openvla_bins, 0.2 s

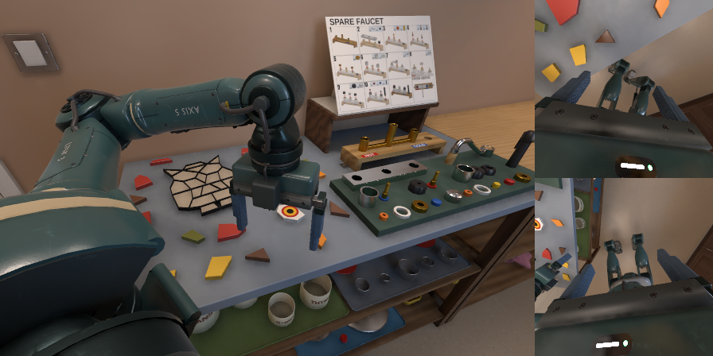R 259 10 135, 0 82 57, 71 40 -58, 110. L 14 83 390, 3 85 52, 93 17 -34, 110. Base. Head 45 34. Camera 435, 0 -82 -57

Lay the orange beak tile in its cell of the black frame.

128 128 128 128 128 128 255 130 131 127 133 129 131 255 128 128 128 128 128
